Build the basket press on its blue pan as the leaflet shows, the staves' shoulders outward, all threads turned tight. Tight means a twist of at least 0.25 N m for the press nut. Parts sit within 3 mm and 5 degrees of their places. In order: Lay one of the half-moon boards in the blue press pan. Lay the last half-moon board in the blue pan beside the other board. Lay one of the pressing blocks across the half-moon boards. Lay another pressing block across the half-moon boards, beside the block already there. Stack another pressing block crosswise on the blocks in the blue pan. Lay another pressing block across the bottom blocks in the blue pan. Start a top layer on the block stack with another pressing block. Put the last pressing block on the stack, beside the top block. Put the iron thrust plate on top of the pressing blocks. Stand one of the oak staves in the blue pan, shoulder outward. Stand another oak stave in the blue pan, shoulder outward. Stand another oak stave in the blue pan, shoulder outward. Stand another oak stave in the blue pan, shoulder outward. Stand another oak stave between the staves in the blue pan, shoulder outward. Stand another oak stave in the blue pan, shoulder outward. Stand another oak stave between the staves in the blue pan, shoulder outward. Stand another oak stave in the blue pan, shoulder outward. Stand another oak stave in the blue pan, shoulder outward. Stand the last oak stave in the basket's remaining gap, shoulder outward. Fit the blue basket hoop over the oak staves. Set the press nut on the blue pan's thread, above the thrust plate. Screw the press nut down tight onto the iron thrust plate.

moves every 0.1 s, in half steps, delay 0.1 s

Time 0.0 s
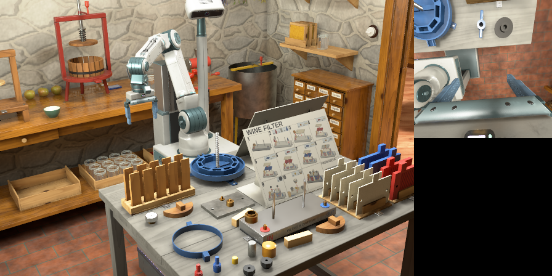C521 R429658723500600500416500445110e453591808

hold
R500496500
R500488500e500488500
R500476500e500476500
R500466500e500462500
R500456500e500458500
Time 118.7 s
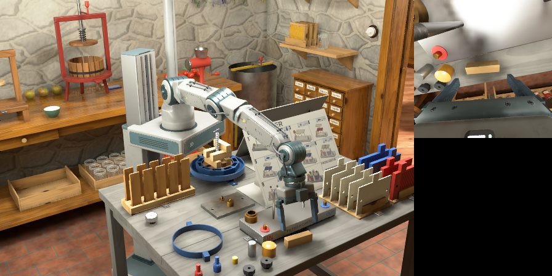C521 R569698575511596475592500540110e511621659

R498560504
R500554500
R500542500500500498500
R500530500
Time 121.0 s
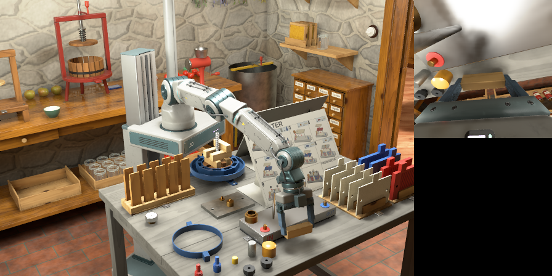C521 R568701576511596475592500539093e510619658

R456392537500534500500
R443402547502544502500
R435412554502552502500
R428422562502560500500
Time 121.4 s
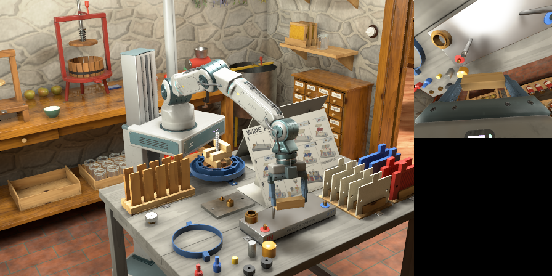C521 R560679583505596472598500517093e504593663

R422430568500566500500
R416440571500570500500
R411450575502572502500
R409458579502576502500
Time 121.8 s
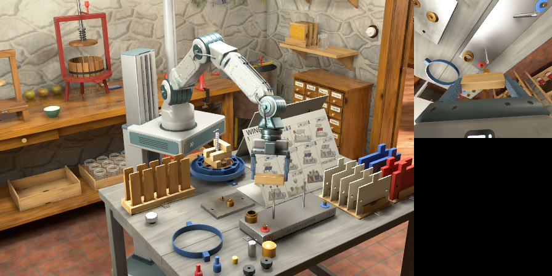C521 R545665595494596473597499474093e500571675

R409464581502578500500
R409468583502578500500
R407470583502578502500
R409470583502578502500
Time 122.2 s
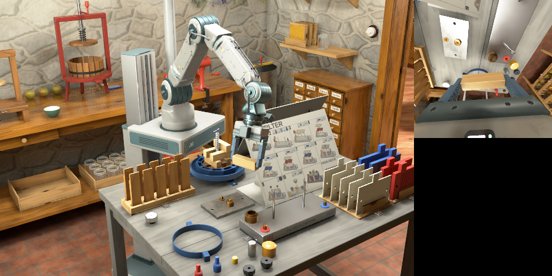C521 R527657611481596480571499429093e496558688

R411470585502578502500
R411470585502578500500
R415472583502576500500
R426476572502566500500
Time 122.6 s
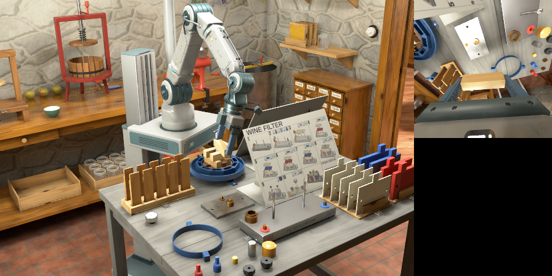C521 R509651628474596493525499403093e490549700

R443480557500552502500
R466488532502530502500
hold
R500500500502502500500
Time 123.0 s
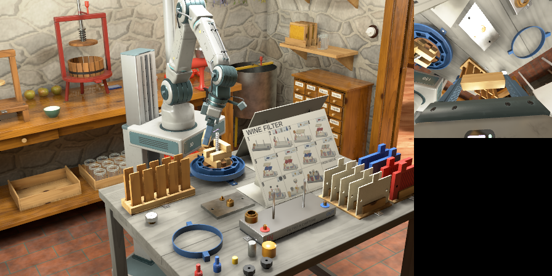C521 R497647639473596503488499401093e484544707

hold
hold
B500500505
B501500519
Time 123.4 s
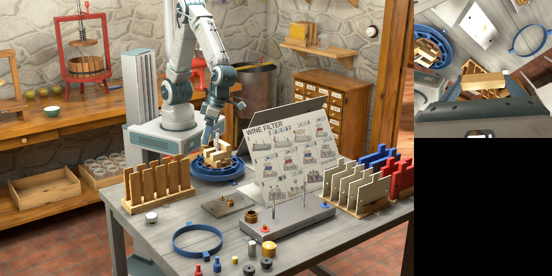C521 R497647639473596504488500401093e485544707

B501500539
B501500555
R504500502 B501500559
B502500550
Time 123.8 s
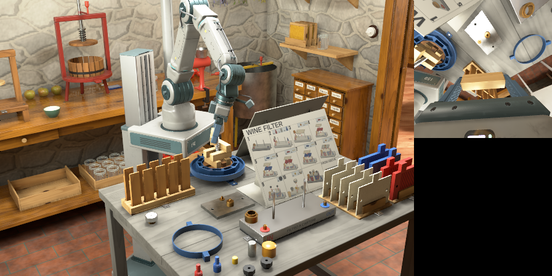C521 R506647643473596501496500400093e488544710

R500500500 B501500531
R498500498 B498500514
B490500512
B478500525
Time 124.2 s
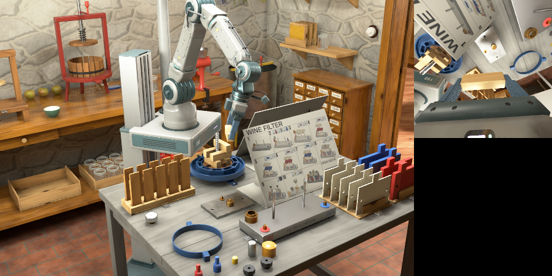C521 R518647649472596498507500400093e493544714

B465499543
B453498558
R498498502 B445497569
B439496576
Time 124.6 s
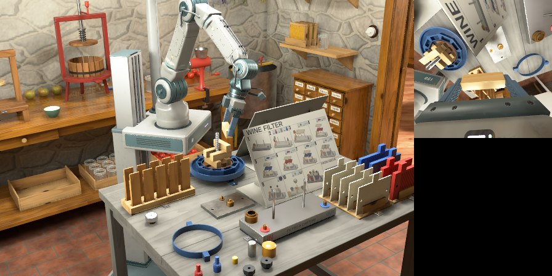C521 R516647660473596496516500401093e484544722

R500498502 B436495579
B436495579
B439496574
B446496566
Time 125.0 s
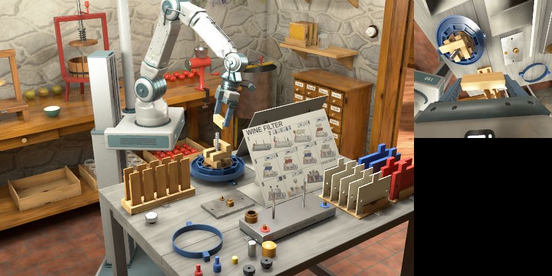C521 R509647684474596490537500407093e466544737

B454497556
R502502498 B464498543
R502502498 B476499525
B490499511
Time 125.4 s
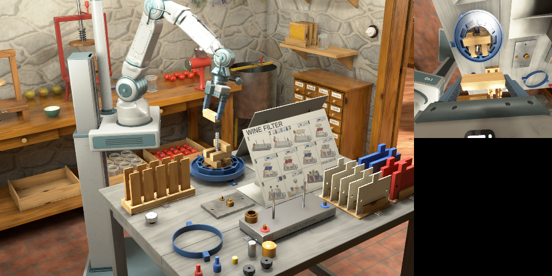C521 R500647701477596486553500415093e447544746

R502500496
hold
hold
hold
